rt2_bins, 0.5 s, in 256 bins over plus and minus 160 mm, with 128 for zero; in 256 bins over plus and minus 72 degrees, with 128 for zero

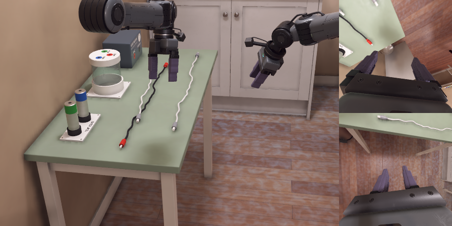R 215 -76 987, 24 42 -87, 93 17 33, 39. L 77 218 1045, -36 0 -93, -59 -77 23, 94. Base. Camera -1288 -125 1678, 85 20 -48, 21 -98 -5

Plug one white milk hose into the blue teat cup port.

0 77 108 67 154 159 189 150 128 128 128 128 128 128 0 128 128 128
